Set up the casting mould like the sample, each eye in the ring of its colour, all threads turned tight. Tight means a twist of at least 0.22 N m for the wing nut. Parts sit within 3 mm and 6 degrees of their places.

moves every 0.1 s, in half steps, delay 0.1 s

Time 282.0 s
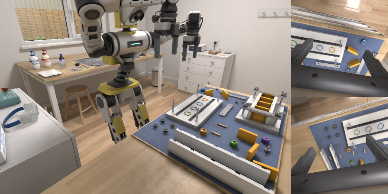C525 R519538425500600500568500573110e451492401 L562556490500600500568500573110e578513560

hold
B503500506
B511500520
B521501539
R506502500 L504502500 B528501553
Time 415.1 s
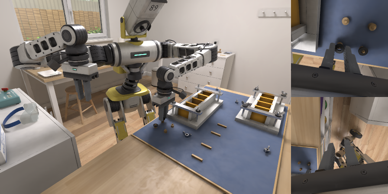C525 R442570383500600500407500536022e379538410 L518609414500600500432500427021e575540456

L547414527e537446543
L551422529e541458549
L549444529
L551466527
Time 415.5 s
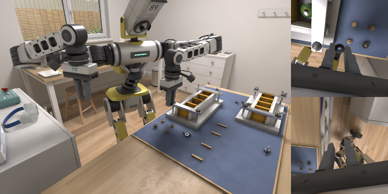C525 R442570383500600500407500536022e379538410 L527591419500600499432500427021e583530465

L565484533
L581496546
L593500552
L597500552
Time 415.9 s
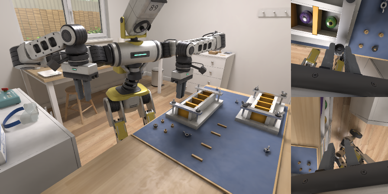C525 R442570383500600500407500536022e379538410 L543587428500600500432500427021e595530482

L597500552
L597500552
L597500552e526514595
L597500552e520514596
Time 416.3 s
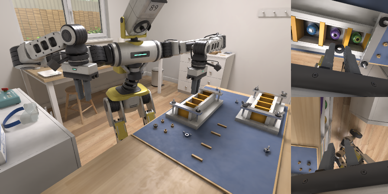C525 R442570383500600500407500536022e379538410 L561587438500600500432500427021e602533498

L595498552e512514592
L597500552e506516588
L597500552
L595500552
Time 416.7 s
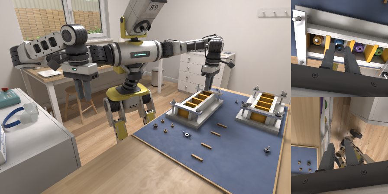C525 R442570383500600500407500536022e379538410 L582586449500600500432500427021e604536518

L585500548
L571502537
L546510523
L522520510
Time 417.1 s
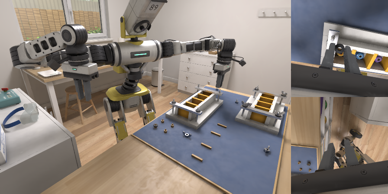C525 R442570383500600500407500536022e379538410 L600587459500600500432500427021e603540531

L506516502
hold
hold
L500504500
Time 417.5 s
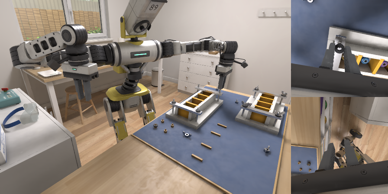C525 R442570383500600500407500536022e379538410 L602589461500600500432500427021e603541533

L500508500
L500514500
L500518500
L500524500
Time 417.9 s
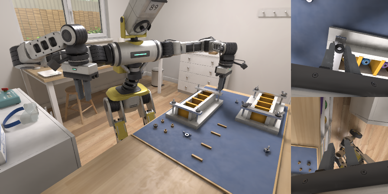C525 R442570383500600500407500536022e379538410 L602591461500600500432500427021e603541533

L500526500
L500518500
hold
hold
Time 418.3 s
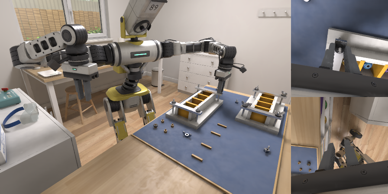C525 R442570383500600500407500536022e379538410 L602596461500600500432500427021e603542533

hold
L500500500500500500511
hold
hold
hold
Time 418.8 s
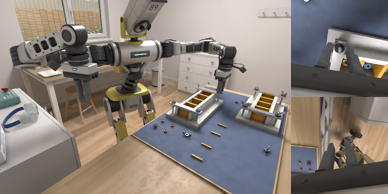C525 R442570383500600500407500536022e379538410 L602596461500600500432500427032e603542533

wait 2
L500480500
L502462500
L516458502500494500500
L536468505500488500519
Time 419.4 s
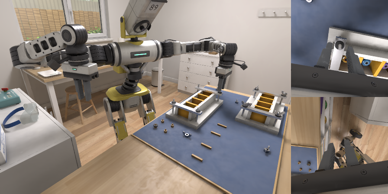C525 R442570383500600500407500536022e379538410 L603591461500600500432500426032e603542533

L562498507500480500500
L580528512500474500500
L586554514500470500500
L582564512500472500500
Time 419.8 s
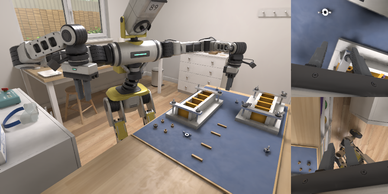C525 R442570383500600500407500536022e379538410 L617592463500600500445500417051e603542534

L576564509500474500500
L568558509500476500500e502504484
L544548507500484498500e502500486
L522538502
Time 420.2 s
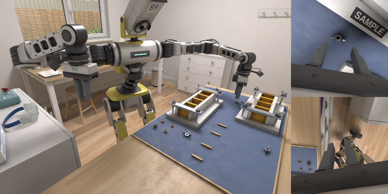C525 R442570383500600500407500536022e379538410 L632605466499600500462500408051e603544532

L506522500500498498500
hold
hold
hold
L500510500
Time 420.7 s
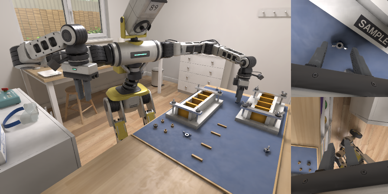C525 R442570383500600500407500536022e379538410 L633609466500600500463500407051e603544530

L500518500
L500522500500502500500
L500520500
L498514500
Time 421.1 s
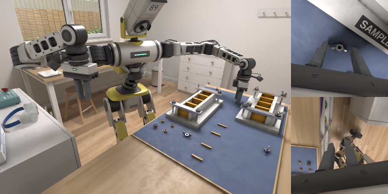C525 R442570383500600500407500536022e379538410 L633612466500600500462500407051e603545530

hold
hold
L500500500500500500460
L500500500500500500460
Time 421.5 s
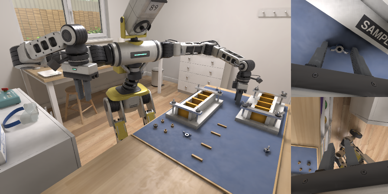C525 R442570383500600500407500536022e379538410 L633614466500600500462500407051e604545530

L500500500500500500460
L500500500500500500490
L500500500500500500490
L500500500500500500490
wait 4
L496482496
L488468490
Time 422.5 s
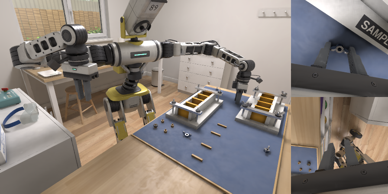C525 R442570383500600500407500536022e379538410 L633614466500600500462500407038e603545530

L465464473
L443470459
L427472447
L419472442
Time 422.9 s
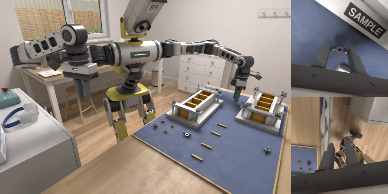C525 R442570383500600500407500536022e379538410 L624606459501600500462500407038e604544527

L415472440
L415472438e503484450
L415472438e501482446
L417474440500502502500e497480438
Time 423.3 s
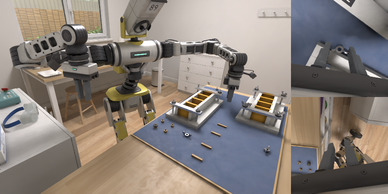C525 R442570383500600500407500536022e379538410 L609601447501600500462500407038e605542519

L417474440e493480434
L417472440
L415472440
L417472438
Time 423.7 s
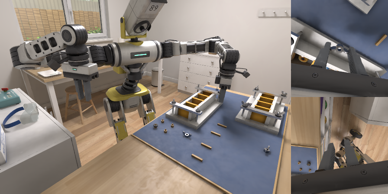C525 R442570383500600500407500536022e379538410 L591595435500600500461500408038e604538505

L417474438
L417474440
L415474440
L417474440
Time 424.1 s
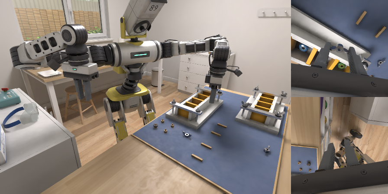C525 R442570383500600500407500536022e379538410 L574590421500600500461500408038e599534489

L427482447
L441494457
L463510473498502500500
L482520488
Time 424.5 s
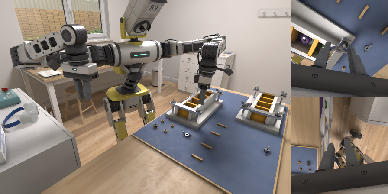C525 R442570383500600500407500536022e379538410 L558586410500600500461500408038e591532474

L496516496
hold
L500500500
hold
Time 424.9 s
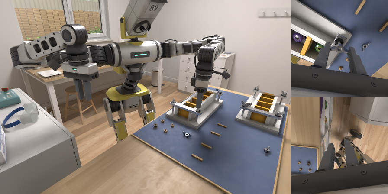C525 R442570383500600500407500536022e379538410 L556589408500600500461500408038e590533472

hold
L502504500500500498500
L500508500e498494498
L500512500
L500512500
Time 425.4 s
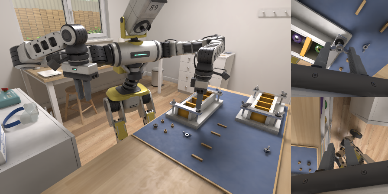C525 R442570383500600500407500536022e379538410 L556590408501600500461500408038e589533472

L500516500
L500516500
L500512500
hold
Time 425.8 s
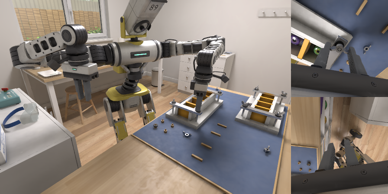C525 R442570383500600500407500536022e379538410 L556593408501600500461500408038e590534472

hold
L500502500500530500500
L500502500500562500500
L500502500500584500500
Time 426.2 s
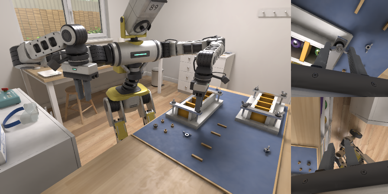C525 R442570383500600500407500536022e379538410 L556593408501600500448500415038e590534472

L500502500500596500500
L500502500500602500500
L500502500500604500500
L500502500500604500500
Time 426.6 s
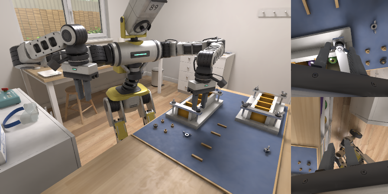C525 R442570383500600500407500536022e379538410 L556593408501600499405500468038e590536472

L500502500500602500500
L500502500500594500500
L500502500500582500510
L500502500500550500509
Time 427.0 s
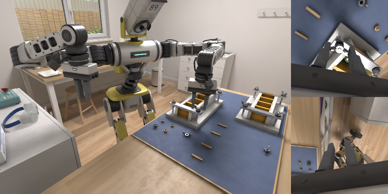C525 R442570383500600500407500536022e379538410 L556593408500600499407500537043e590537472

L502500502500520500500
L510494514
L517488526502500500500e514486522
L526488521
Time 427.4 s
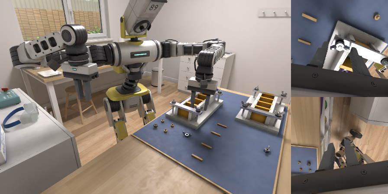C525 R442570383500600500407500536022e379538410 L557593410500600499414500551047e591538473

L526494509500498500460
L518498500500498500460
L508498500500500500483
hold
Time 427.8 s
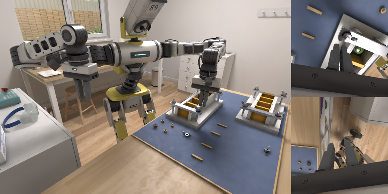C525 R442570383500600500407500536022e379538410 L562591412500600500414500551000e594536477

hold
hold
L504500480
L505500458
L493502452
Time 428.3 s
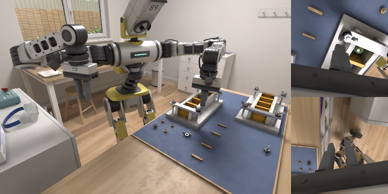C525 R442570383500600500407500536022e379538410 L562591410500600500414500551000e592537474

L479502458
L465500469
L454500485
L452500507
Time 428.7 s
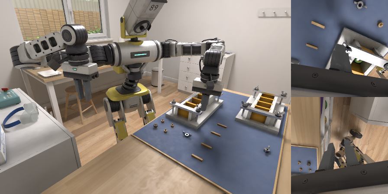C525 R442570383500600500407500536022e379538410 L559591402500600500414500551000e587537468

L455500525
L469500539
L491500548
L513500548
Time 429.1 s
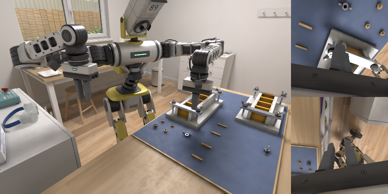C525 R442570383500600500407500536022e379538410 L550591406500600500414500551000e587536468

L527500541
L540500525
L548502507
L548502487
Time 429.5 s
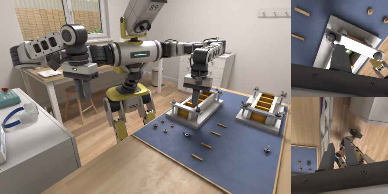C525 R442570383500600500407500536022e379538410 L554591414500600499414500551000e593537476

L543502473
L523500458
L503500452
L483500452
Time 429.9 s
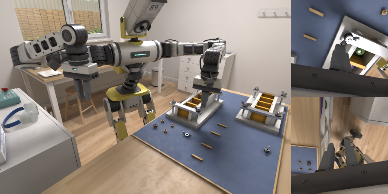C525 R442570383500600500407500536022e379538410 L563592408500600500414500551000e591537473

L469500459
L456500479
L452502501
L454502519
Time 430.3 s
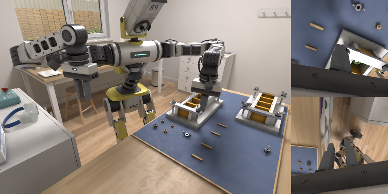C525 R442570383500600500407500536022e379538410 L556592402500600500414500551000e586537467

L461500531
L481500544e518490522
L503500548
L523500546
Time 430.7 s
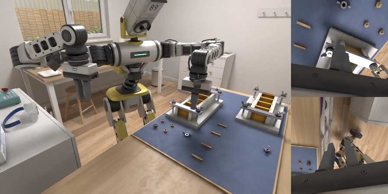C525 R442570383500600500407500536022e379538410 L550592407500600499414500551000e588537469

L535500537
L546500517
L548500493
L543502475
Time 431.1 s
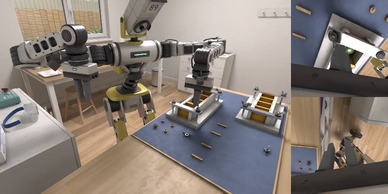C525 R442570383500600500407500536022e379538410 L556592415500600499414500551000e593536477

L535502463
L513500456
L491500452
L471500457
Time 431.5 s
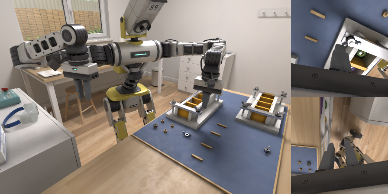C525 R442570383500600500407500536022e379538410 L562592407500600500414500551000e590537472

L461500467
L454500491
L454500511
L459500529
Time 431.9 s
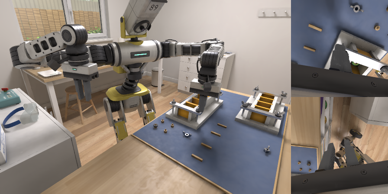C525 R442570383500600500407500536022e379538410 L556592402500600500414500551000e586537467

L469500541
L493500546
L513500546
L531502539
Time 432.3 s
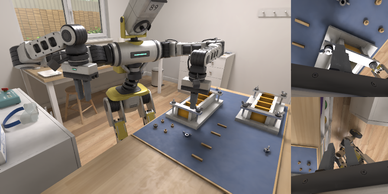C525 R442570383500600500407500536022e379538410 L550592409500600499414500551000e589537470

L543502527
L548502505
L546500485
L539500467
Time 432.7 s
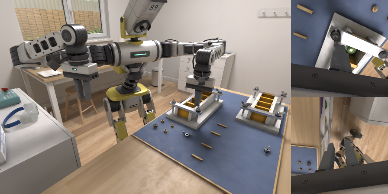C525 R442570383500600500407500536022e379538410 L557592415500600499414500551000e594537477

L525500456
L501502452
L481500454
L465500465
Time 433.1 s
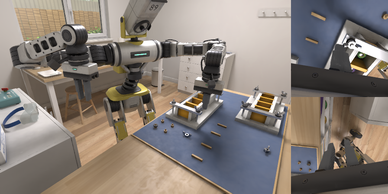C525 R442570383500600500407500536022e379538410 L562592407500600500414499551000e591538473

L454500479e475490471
L452500501
L456500519
L467500537
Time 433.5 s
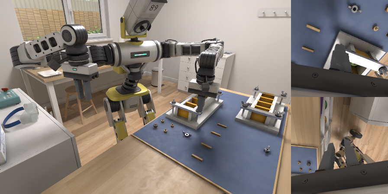C525 R442570383500600500407500536022e379538410 L554593402500600500414500551000e586537467

L481498544
L491486532
L500476512502500500540
L524482496500500500540
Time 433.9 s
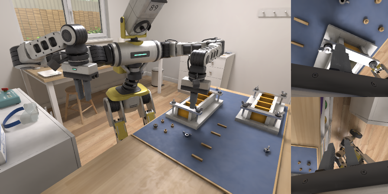C525 R442570383500600500407500536022e379538410 L549591410500600500414500551000e589535470

L548494489500500500540
L540500493500500500516
L516500498
hold
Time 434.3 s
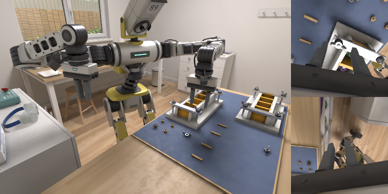C525 R442570383500600500407500536022e379538410 L556589408500600500414500551050e590535472

hold
hold
hold
L494492492
L486488482500502500500
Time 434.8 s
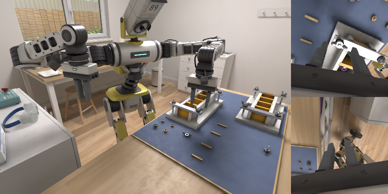C525 R442570383500600500407500536022e379538410 L556589408500600500414500551050e590535472

L475502463500504500500
L463524451500506500500
L457548443500508500500
L455564441500508500500
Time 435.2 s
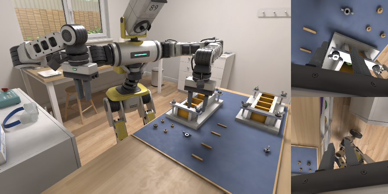C525 R442570383500600500407500536022e379538410 L550591400500600500416500554050e585536466

L457568443500508500500
L461564449500506500500
L475554465498504500500
L488542482498502500500
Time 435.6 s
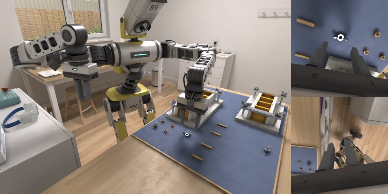C525 R442570383500600500407500536022e379538410 L542605389500600501419500558050e573543454

L496522494
hold
L500500500
hold
